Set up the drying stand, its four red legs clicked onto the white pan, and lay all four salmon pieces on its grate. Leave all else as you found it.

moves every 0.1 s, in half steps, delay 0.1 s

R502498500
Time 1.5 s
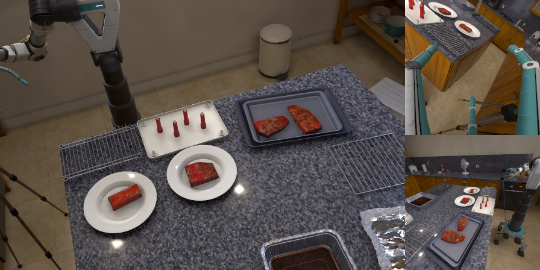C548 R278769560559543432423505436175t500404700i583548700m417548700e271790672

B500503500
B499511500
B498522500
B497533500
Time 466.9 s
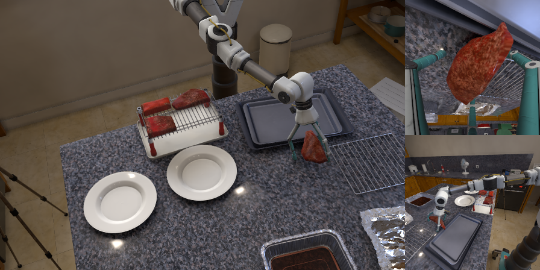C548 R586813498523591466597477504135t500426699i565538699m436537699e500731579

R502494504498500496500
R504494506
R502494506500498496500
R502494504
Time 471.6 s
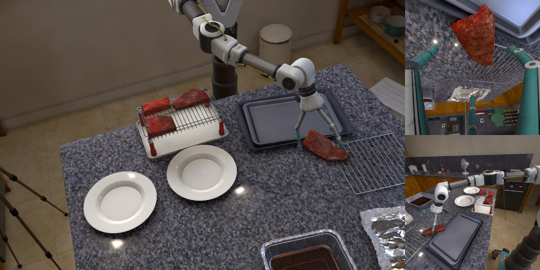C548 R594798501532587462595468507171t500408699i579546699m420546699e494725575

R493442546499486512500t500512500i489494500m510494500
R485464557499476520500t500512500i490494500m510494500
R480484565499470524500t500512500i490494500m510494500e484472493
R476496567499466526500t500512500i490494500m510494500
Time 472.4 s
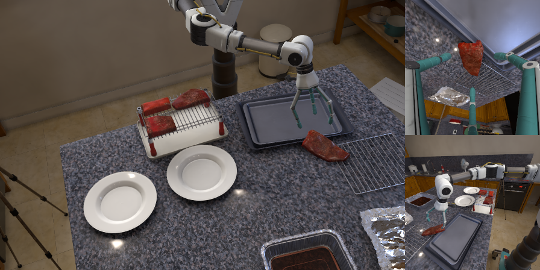C548 R586789523520593469592493540104t500442700i550529699m449530699e486713571

R474502574498466528500t500501500i498499500m502499500
R473508582500466530500t500506500i492496500m508495500
R473520592499470526500t500502500i498499500m502499500
R476534604501478520500t500505500i496498500m504497500
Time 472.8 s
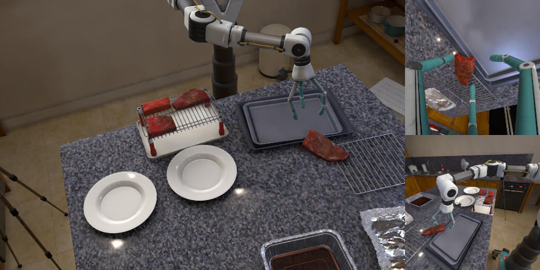C548 R581791537511595471581508558086t500450700i542525699m457525699e486710571

R478546607501486512500t500504500i496497500m504497500
R482550603t500508499i490494499m510494499
R485546587t500501500i501500500m500501500
R490536567t500498500i504502500m497502500
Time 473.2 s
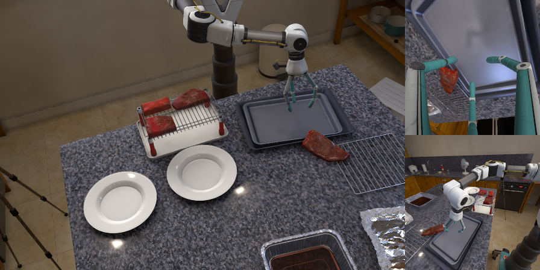C548 R577800554508596472577512563072t500456699i536521699m464521699e485711571

R494522542
R497510522
R501504510
hold
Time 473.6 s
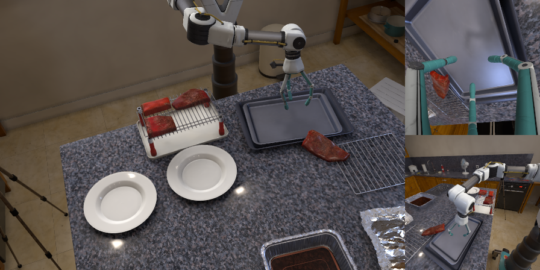C548 R576803560508596472577512563083t500452699i542524699m459524699e485712571

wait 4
R504498502
hold
hold
hold
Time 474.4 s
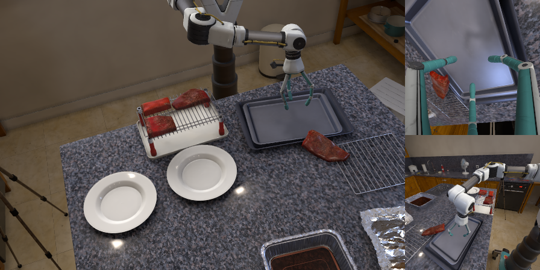C548 R576803560508596472577512563083t500452699i542524699m459524699e485713571

R502520506
R501540510
R501548516
R499540520
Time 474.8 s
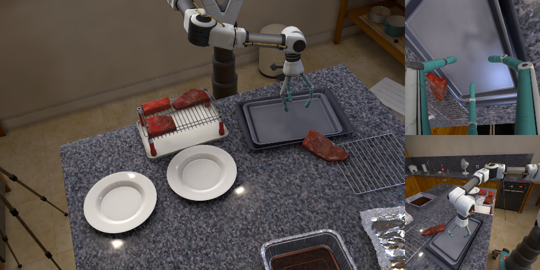C548 R576808561507596472577512562083t500452699i542524699m459524699e486716571

R498524528
R496512534e506498502
R496504536e506494502
R496500538
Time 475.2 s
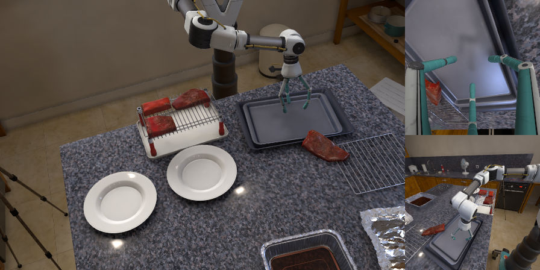C548 R576812566508596472577512563083t500452699i542524699m459524699e486716571

R496498538
R496498538
R496500540i505503501
R496498542i508505501
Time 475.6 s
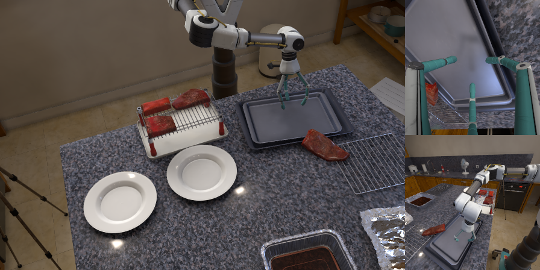C548 R575812571508596472577512562078t500452699i535520699m459524699e487716571

R496498542i510507501
R496498542i512508501
R497500544i515510501
R495500548i519512501
